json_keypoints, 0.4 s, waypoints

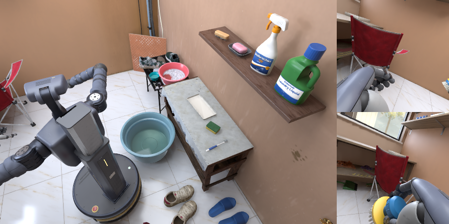R 671 -192 718, 33 49 -81, 84 24 49, 22, tips 15 29 123, 24 66 125, 6 66 124, -10 43 56, -22 42 51. L 573 182 736, 18 -84 -51, -98 -11 -17, 74, tips 15 -2 125, 22 -92 126, 4 -91 126, -12 -92 122, -28 -93 108. Base. Camera -775 244 1847, 36 -55 -76, -84 -55 -1
{"right": {"points": [632.0, -250.9, 815.1, 653.7, -196.8, 708.1, 688.7, -186.7, 728.4], "thumb": [15.0, 29.3, 123.4], "index": [24.1, 65.5, 124.8], "middle": [5.8, 66.4, 124.3], "ring": [-10.1, 43.1, 56.0], "little": [-22.0, 42.0, 51.0]}, "left": {"points": [550.9, 282.8, 797.8, 526.9, 177.0, 728.1, 619.3, 187.5, 744.2], "thumb": [15.1, -2.2, 124.7], "index": [21.6, -91.6, 125.5], "middle": [4.2, -91.5, 125.5], "ring": [-12.1, -91.9, 121.7], "little": [-28.1, -92.7, 108.0]}, "base": [0.0, 0.0, 0.000]}

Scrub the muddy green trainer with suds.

{"right": {"points": [632.5, -251.1, 814.7, 660.5, -195.1, 711.5, 682.6, -188.8, 724.3], "thumb": [17.8, 53.4, 115.3], "index": [22.3, 52.7, 120.9], "middle": [5.5, 54.5, 119.4], "ring": [-10.1, 42.8, 55.8], "little": [-21.4, 41.6, 50.9]}, "left": {"points": [552.2, 282.6, 797.4, 527.9, 176.8, 727.7, 620.7, 187.3, 743.7], "thumb": [15.2, -2.3, 124.8], "index": [21.5, -92.4, 125.5], "middle": [4.2, -91.3, 125.5], "little": [-28.1, -92.8, 107.9]}, "base": [85.6, -6.2, -0.151]}
